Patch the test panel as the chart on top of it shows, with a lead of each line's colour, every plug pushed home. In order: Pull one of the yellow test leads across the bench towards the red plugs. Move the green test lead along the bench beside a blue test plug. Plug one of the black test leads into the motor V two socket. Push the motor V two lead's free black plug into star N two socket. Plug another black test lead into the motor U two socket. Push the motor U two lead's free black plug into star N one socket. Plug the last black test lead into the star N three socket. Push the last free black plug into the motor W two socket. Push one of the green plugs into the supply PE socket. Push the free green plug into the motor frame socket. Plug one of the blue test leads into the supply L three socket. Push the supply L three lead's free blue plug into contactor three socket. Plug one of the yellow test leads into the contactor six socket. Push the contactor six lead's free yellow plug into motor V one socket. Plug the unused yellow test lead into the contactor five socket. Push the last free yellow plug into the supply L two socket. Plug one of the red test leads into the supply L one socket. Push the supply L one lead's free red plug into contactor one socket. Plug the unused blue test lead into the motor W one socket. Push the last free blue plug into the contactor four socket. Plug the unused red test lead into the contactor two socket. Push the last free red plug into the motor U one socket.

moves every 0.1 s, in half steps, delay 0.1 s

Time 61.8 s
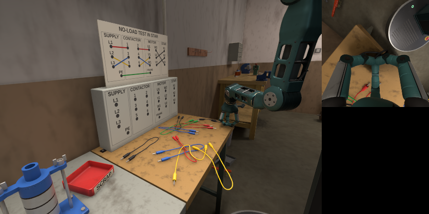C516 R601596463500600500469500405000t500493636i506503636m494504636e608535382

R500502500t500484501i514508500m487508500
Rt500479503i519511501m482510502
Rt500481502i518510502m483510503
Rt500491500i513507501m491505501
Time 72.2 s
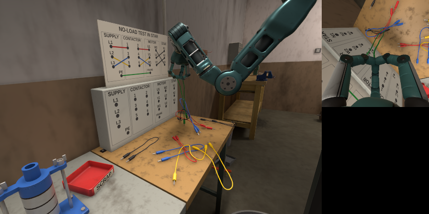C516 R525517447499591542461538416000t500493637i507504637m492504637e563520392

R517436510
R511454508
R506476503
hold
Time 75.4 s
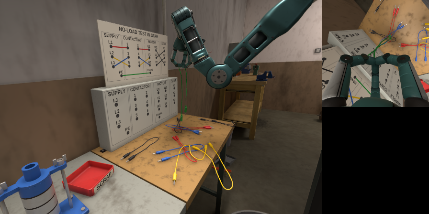C516 R528505449499591542461538416000t500493637i507504637m492504637e556514397

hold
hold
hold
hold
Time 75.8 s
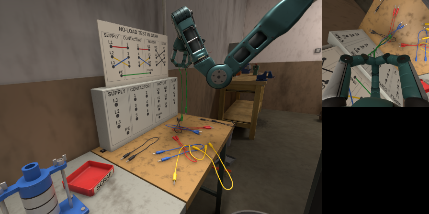C516 R528505449499591542461538416000t500493637i507504637m492504637e556514397

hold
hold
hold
R498500502
R484500512497502504500
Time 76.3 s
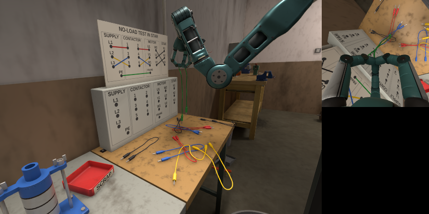C516 R528505449499591542461538416000t500493637i507504637m492504637e556514397

R466502524495504509500
R449510535487508518500
R436516540480512526500
R430524537478514529500
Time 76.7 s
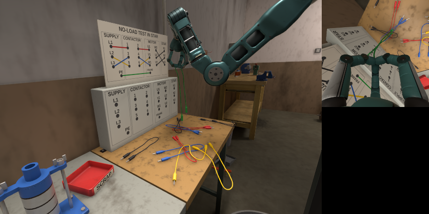C516 R522506453495592538456532416000t500493637i507504637m492504637e554511400

R429530531478512529500
R434544523480512530500
R442554514482510526500
R459562488488506516500
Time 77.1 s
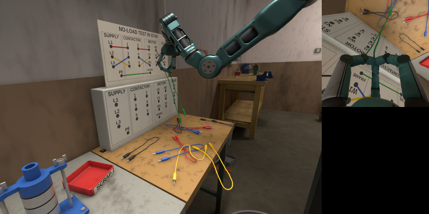C516 R506514460477595523443506418000t500493637i507504637m492504637e552505408

R477562461
R488562438498500502500
R491558432
R493560434498500498500
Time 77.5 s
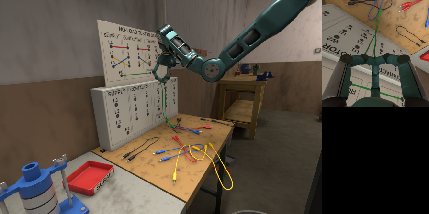C516 R501527451473594519442500419000t500493637i507504637m492504637e555512401

R496566439497500495500
R498570443495500495500
R495570445497500495500
R495570445497500495500
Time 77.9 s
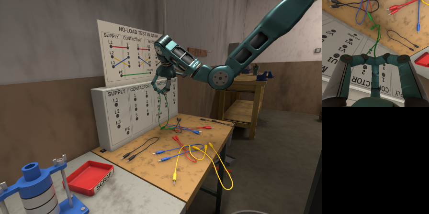C516 R500541439475595517442500419000t500493637i507504637m492504637e559517394

R495572445495500493500
R493572447495500493500
R491574448495500495500
R490574452497500495500
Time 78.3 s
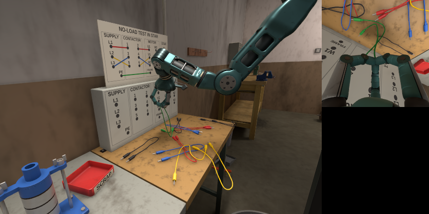C516 R499556428480597515441500419000t500493637i507504637m492504637e561520388

R488574454497500495500
R486576454495500495500
R486576456495500495500
R488576456497500495500
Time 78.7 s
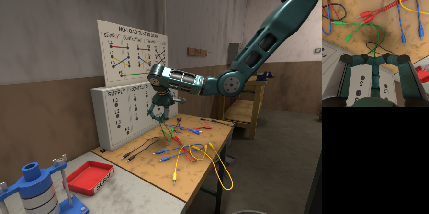C516 R496571418483598512441500419000t500493637i507504637m492504637e560520385

R486576458
R482576457498500498500
R481574461
R484558468
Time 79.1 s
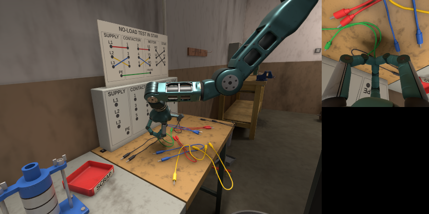C516 R493587409485598511441500419000t500493637i507504637m492504637e554515381

R491540479498500500500
R493518489
R498506498
hold
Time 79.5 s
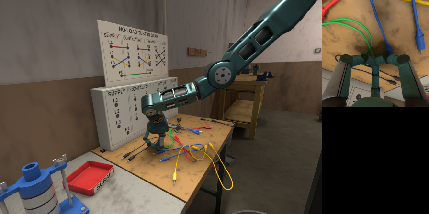C516 R491594405486598510441500419000t500493637i507504637m492504637e549511381

hold
hold
hold
hold
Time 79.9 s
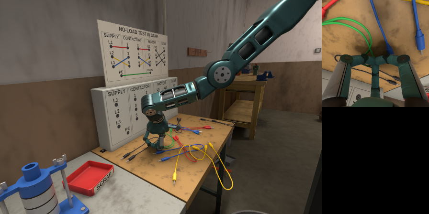C516 R491594405486598510441500419000t500493637i507504637m492504637e549511381

Rt500503495i494497492m507496492
Rt500490499i507504497m494504497
Rt500480501i516510500m484509500
Rt500478503i518510501m483510501
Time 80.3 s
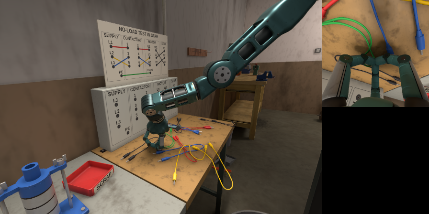C516 R491594405486598510441500419001t500492635i508504635m492505635e549511381

Ri517510502
Rt500496500i512507501m495503501
Ri509505501
Rt500501499i505503501
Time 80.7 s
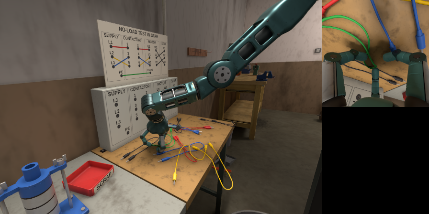C516 R491594405486598510441499419042t500470637i526515636m476514636e549511381

hold
Ri501501502
Ri500500502
Ri499500502
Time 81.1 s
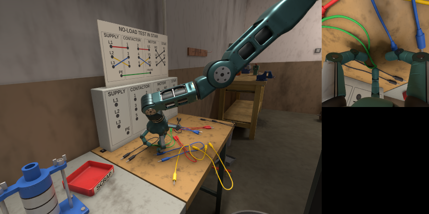C516 R491594405486598510441499419043t500471636i529516636m476514637e549511381

Ri499499502
hold
R500500498i499500501
R500498498
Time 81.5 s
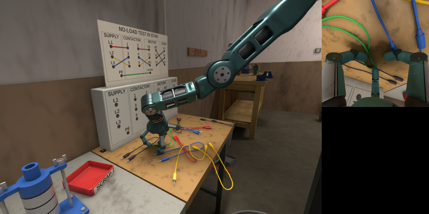C516 R491594405486599510441499419041t500471636i526515637m476514637e549511381

R500490500i499499501
R500480500i499499500
R500464500
R500448500i499499499
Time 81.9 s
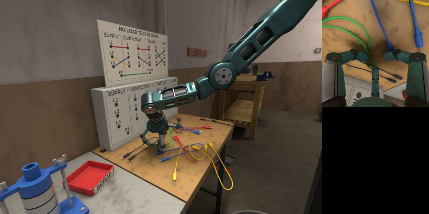C516 R491592405486598510441500419041t500471636i525515638m476514637e551513381

R502436500
R502432500
R500434500
R498442502
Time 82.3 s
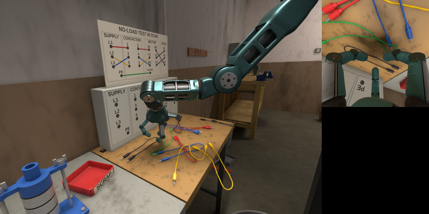C516 R491580405485598510441500419040t500471636i525514637m476514637e555516380

R500464500
R500486500
hold
hold
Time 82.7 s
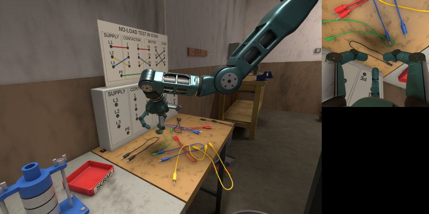C516 R491572405486598510441500419040t500471636i524514637m476514637e555516380

hold
R504496501501496510500t500505500i495497500m505497500
R512490502503496521500
R529482512501506535500i495497500
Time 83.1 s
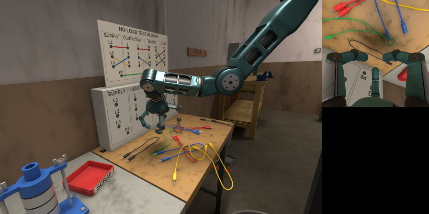C516 R492571405479597511443496418033t500475636i521512637m479512637e560520380

R539476528496520546500t500503500i496498500m504498500
R544478544489536549500t500503500
R541482556484546546500t500499499i499499499m501499499
R536486561478552541500t500501498i496497497m505497497
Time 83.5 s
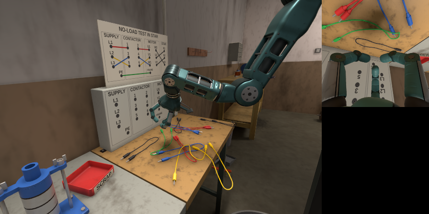C516 R498567412454588513433475430025t500478636i518510637m482510637e574528381

R534490561475554537500t500501500i500500499m500500499
R532494561473554535500t500503500i497498499m503498499
R532494559471556532500t500506498i493496496m507496496
R530496559470556530500t500501501i501501501m498501501
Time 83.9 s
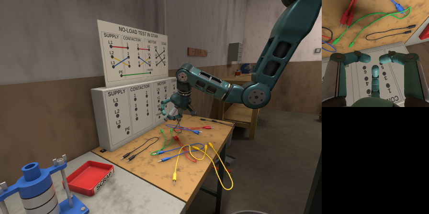C516 R505565424438576519423446465021t500480636i516509635m484509635e585531385

R528496558468556528500
R524498558468556526500m495503503
R525498556466556526500
R525498556464556523500t500499500
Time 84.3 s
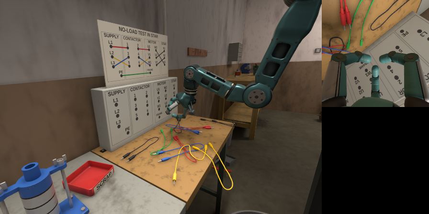C516 R510564436433568528431428510023t500480637i517510636m483510636e589532388

R525498556465556521500
R524498558463556519500
R524500558463558519500
R524500560461558517500
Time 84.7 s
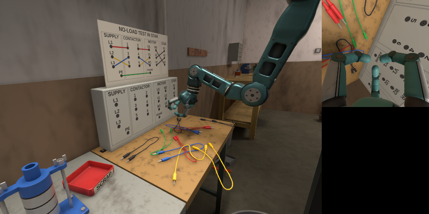C516 R515563448436567538455428553023t500479636i517510636m483510636e591532392

R524500562460556515500
R523500566460556511500
R525502568459556506500
R527504570459556502500
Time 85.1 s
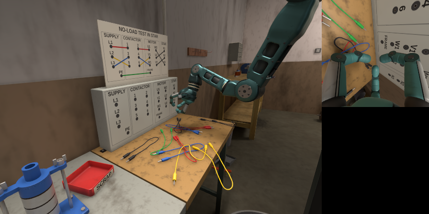C516 R521564461446573542490445583024t500479636i517510636m483510636e589530400

R526504572458554498500
R524508572461554493500
R525510570467556491500
R524518564482560498500
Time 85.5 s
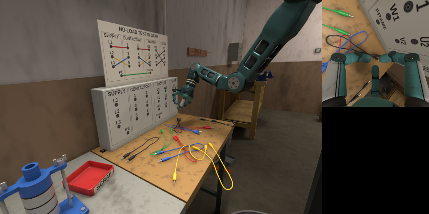C516 R526565476464585537524470592024t500479636i517510636m483510636e586523413

R521522553499562506500
R515528534507552507500
R509528521507536505500
R505520509506518503500
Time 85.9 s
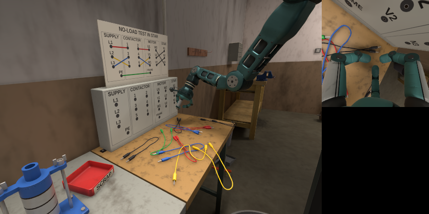C516 R531570486478586546559474577024t500479636i517510636m483510636e586522416

R499508504
hold
R500500500
R500500498500500500500
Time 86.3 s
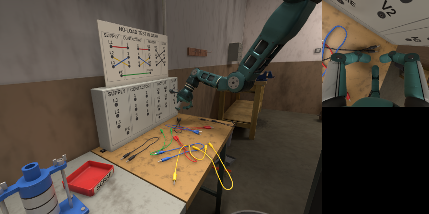C516 R531572487479585549563473573024t500479636i517510636m483510636e587523415

R500510498e500512500
R500526500e500528500
R500540500e500542500
R500542500e500544500
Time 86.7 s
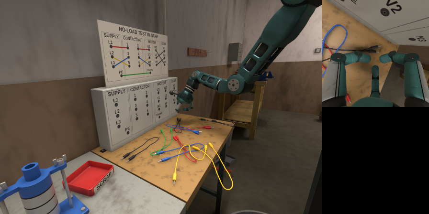C516 R531576487479585549563473573024t500479636i517510636m483510636e587525415

R500534500e500536500
R500520500e500520500
hold
hold
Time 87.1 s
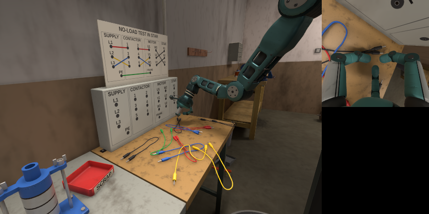C516 R531581487479585549563473573024t500479636i517510636m483510636e587533415

hold
R500500500
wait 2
R502488502502512502500t500495500i505503500m495503500
R503480505501524504500t500489500i510506500m490506500
R507480507495542503500t500486505i514508507m486508507
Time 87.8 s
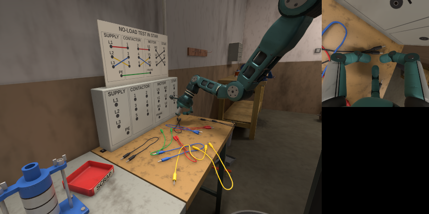C516 R531581487480584550565473571026t500478637i518510636m482511636e587533414

R509486511489554505500t500485511i516509514m484509514
R508490513485562506500t500485515i514508515m486508515
R510496516483562506500i509505509m491505509
R510500514481562507500
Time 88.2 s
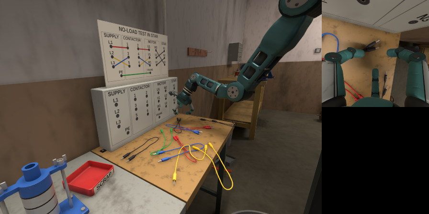C516 R533577489495587549586479546066t500460647i536521649m464521649e586533414

R512504514479562509500t500498501
R512504514480560511500
R512506516480560511500
R512508516480560513500
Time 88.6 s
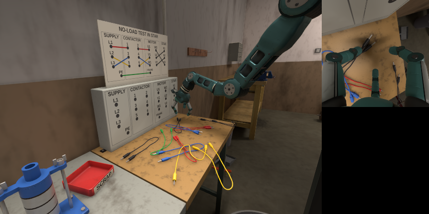C516 R536578492509594533600490502076t500454652i540523652m460523652e583529418

R512512514480560513500
R512514514478560513500
R511518512478558513500
R509520511475550507500
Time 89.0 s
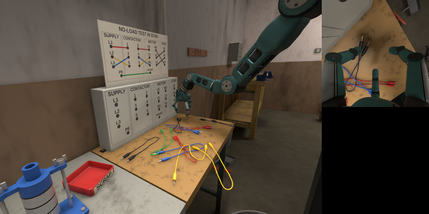C516 R538581494510598516594496466076t500454652i540523652m460523652e582526422

R505524509472538500500
R501516508476522495500
R500510502483508494500
R500502500491500495500
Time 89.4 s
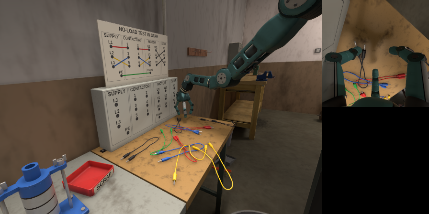C516 R540585496511599495581488442076t500454652i540523652m460523652e579518431

hold
hold
hold
R500512500
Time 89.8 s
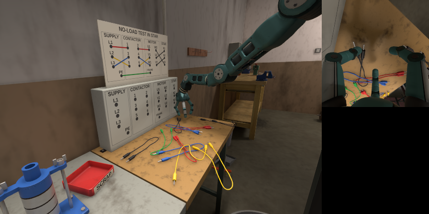C516 R540585496513599491580484443076t500454652i540523652m460523652e577515434

R500522500
R500526500
R498522500
R498518500
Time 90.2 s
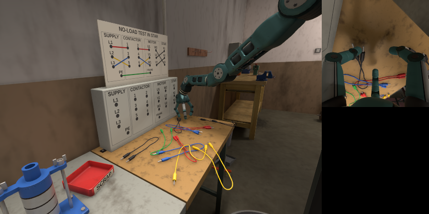C516 R540589496513599491580484443076t500454652i540523652m460523652e577514434

R500514498
R505508491
R511504481
R516502472
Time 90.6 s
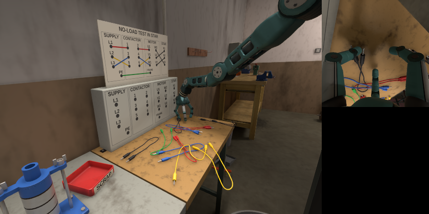C516 R540591495513599491580485443076t500454652i540523652m460523652e578516433

R519502466
R521502463
R522502461
R521502463
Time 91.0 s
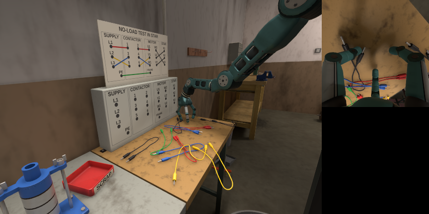C516 R544591488512599492580485443076t500454652i540523652m460523652e583525424

R519502464
R517502468
R514500474
R506490487
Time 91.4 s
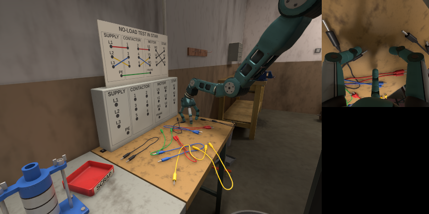C516 R547591482512599492580485442076t500454652i540523652m460523652e586530419

R500476500
R497460506
R500456502
R500468500
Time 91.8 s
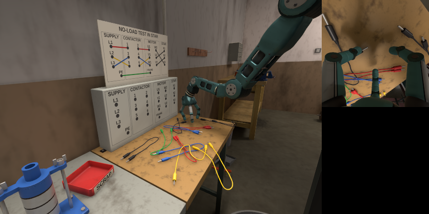C516 R548586481513599491580485443076t500454652i540523652m460523652e586530418

hold
hold
hold
hold
